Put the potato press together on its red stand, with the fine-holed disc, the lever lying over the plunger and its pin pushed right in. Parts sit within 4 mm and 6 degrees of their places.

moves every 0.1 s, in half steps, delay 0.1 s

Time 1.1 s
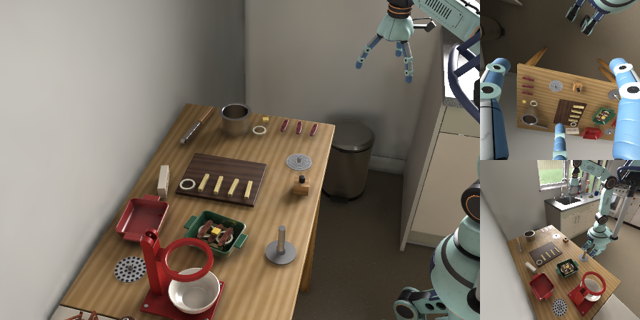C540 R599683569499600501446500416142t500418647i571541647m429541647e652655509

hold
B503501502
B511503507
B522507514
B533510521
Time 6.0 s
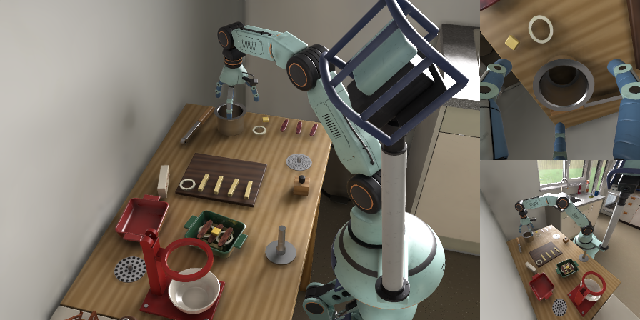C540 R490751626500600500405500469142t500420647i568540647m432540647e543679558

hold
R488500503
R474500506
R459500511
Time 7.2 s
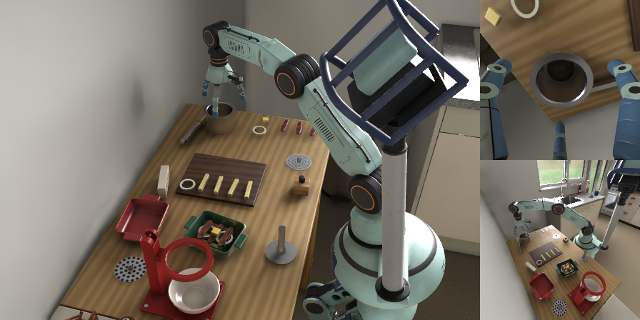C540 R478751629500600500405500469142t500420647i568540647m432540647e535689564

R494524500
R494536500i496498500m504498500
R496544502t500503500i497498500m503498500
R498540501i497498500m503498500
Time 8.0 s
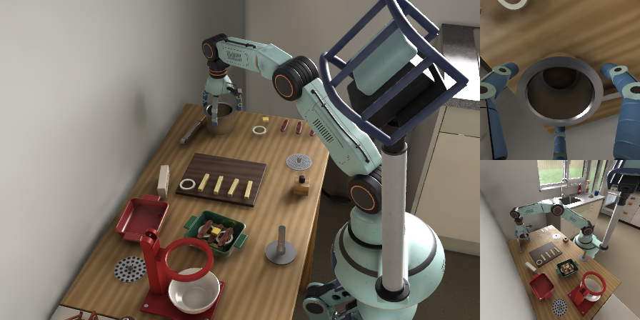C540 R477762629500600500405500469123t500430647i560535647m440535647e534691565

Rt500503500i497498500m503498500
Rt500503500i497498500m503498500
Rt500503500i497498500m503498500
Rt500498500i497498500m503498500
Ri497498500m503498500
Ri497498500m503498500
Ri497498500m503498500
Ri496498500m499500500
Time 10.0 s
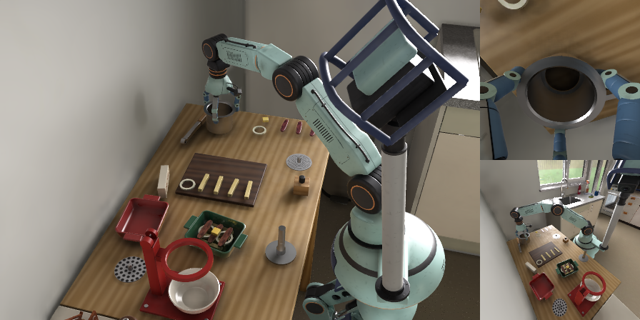C540 R476762629500600500405500469096t500440647i546527647m453527647e534691565

hold
R500480500
R500460496i487490499
R500442478
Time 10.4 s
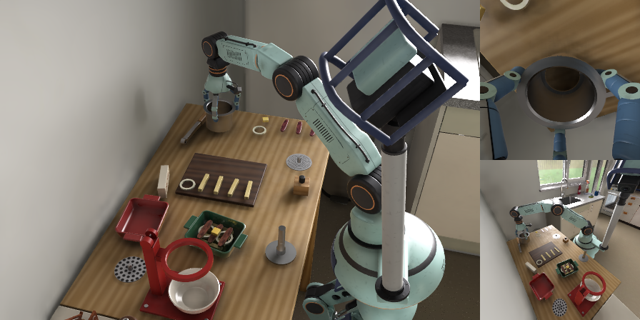C540 R476758629500600500405500469096t500440647i546527647m453527647e534691564

R497430456
R494434429499502498500
R495446409499506498500
R495454400499506498500i487489499
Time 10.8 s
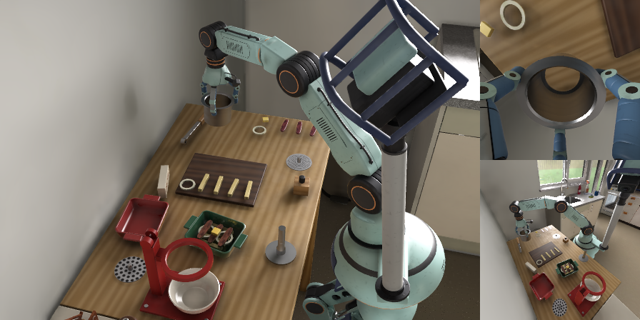C540 R475746617500600500404500470096t500440647i546527647m453527647e536684558

R495460398499506498500
R494464396499506498500
R493466395499506498500
R493470395499508498500
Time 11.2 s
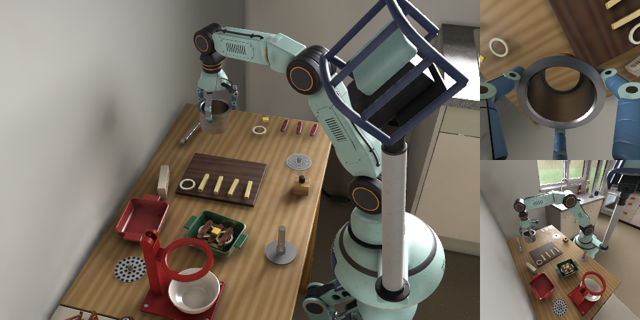C540 R474737595501600501403501475096t500439647i547527647m453527647e542672543

R494472396499508498500
R494472396499506498500
R494472396499506498500
R495474394497506499500
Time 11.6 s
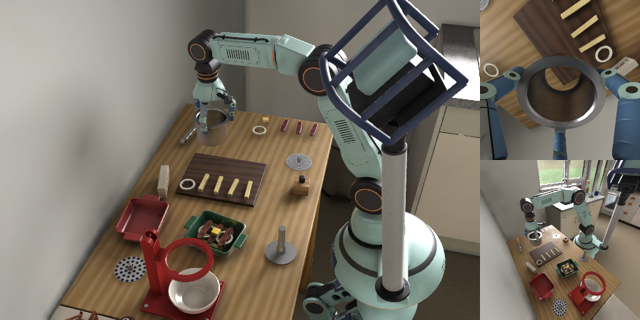C540 R472731569502600501402503481096t500439647i547527647m453527647e548664529

R494474392497508499500
R494476392499508498500
R493478395499506498500i488489499m511492500
R493478395499506498500
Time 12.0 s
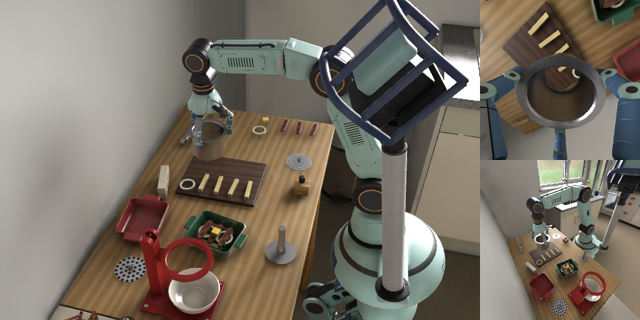C540 R471726548503600501401503486096t500439647i547526647m453527647e552662524

R492478393499506498500
R492478393499506498500
R493480395497508499500
R492482393498508501500
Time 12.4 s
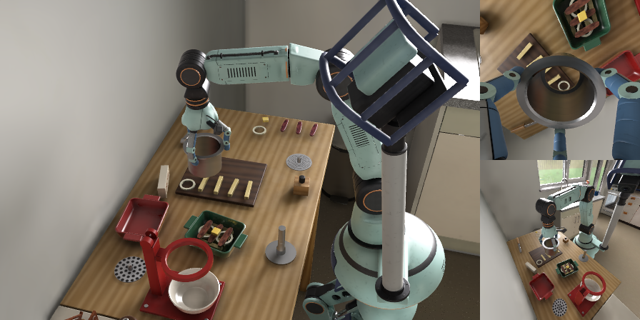C540 R469721521504600501400504492096t500439647i547526647m453527647e553661517

R493482395499506498500
R493482395499506498500
R492484393499506498500
R494484392499506498500
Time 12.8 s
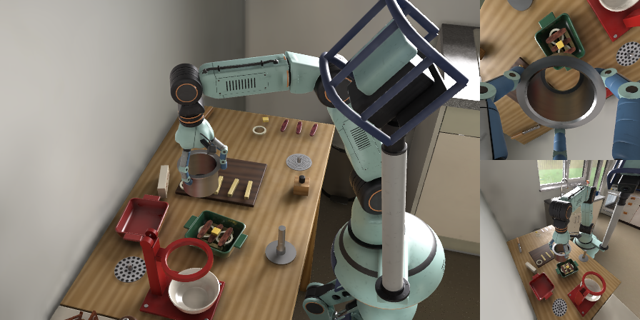C540 R468718500505600501400505497096t500439647i547526647m453527647e551662513

R494486392499508498500
R492488393498508501500
R492490393498506501500
R494490392499506498500
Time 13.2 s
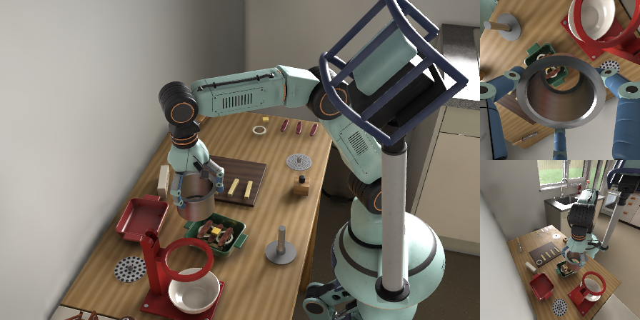C540 R466715476506600501400506502096t500439647i547526647m453527647e544665505

R492492393499506498500
R493498399t501512501m510491500
R494502407500502500500
R497510434
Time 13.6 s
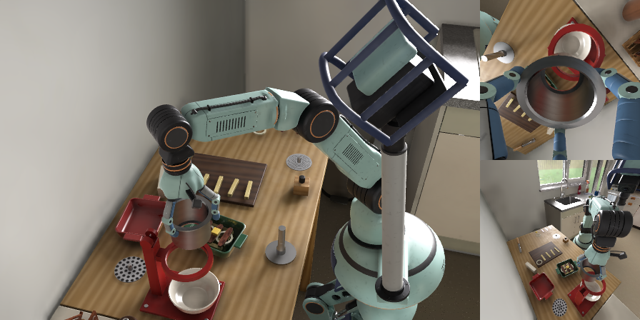C540 R464714451507600501400507506096t500439647i547526647m453526647e534675490

R498518464
R500512489
hold
hold
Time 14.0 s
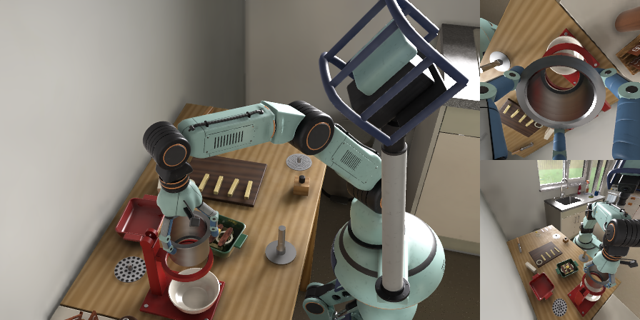C540 R464717446507600501400507506096t500439647i547526647m453526647e532677487

hold
Rt501513500i488489499m510493499
hold
R500500500
hold
R501500502
hold
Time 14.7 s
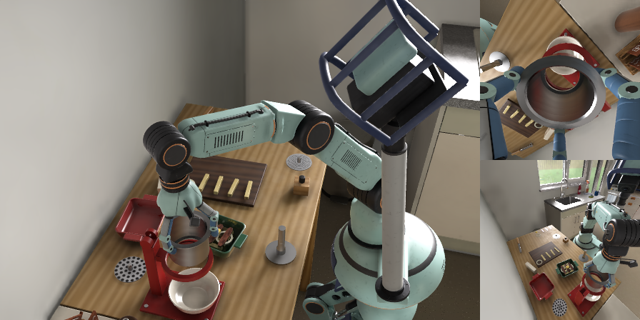C540 R464717446507600501400507506096t500439647i547526647m453526647e532677488

hold
hold
R493506494t501512500m509493500
R488512492
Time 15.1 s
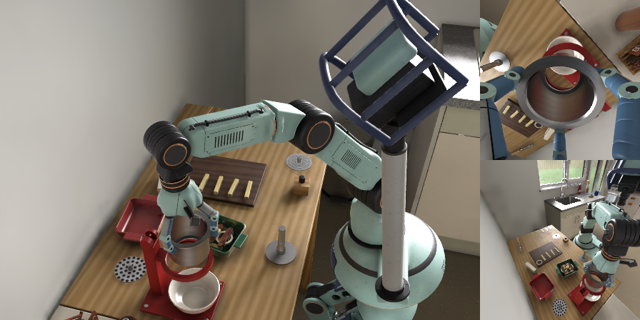C540 R464717446507600501400507506096t500439647i547526647m453526647e533677488

R491518495
R497522499
R500530500
R500536500t501513501i487489499m508493500
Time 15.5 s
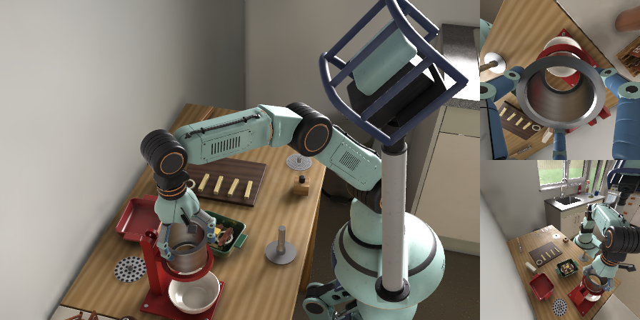C540 R462723445507600501400507506096t500439647i547526647m453526647e532677487

R500542500
R501542502
R503534501
R502524499
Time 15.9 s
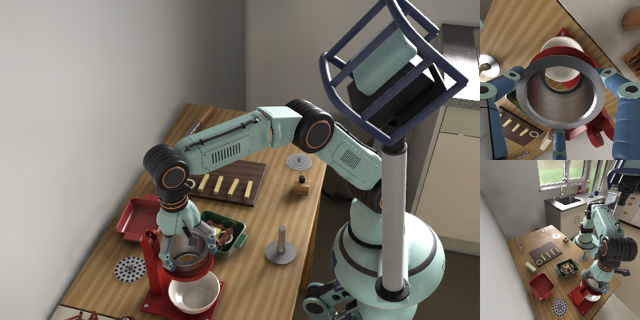C540 R462732445507600501400507506096t500439647i547526647m453526647e533676489

R500512500
hold
hold
hold
Rt501506500i494494500m504497500
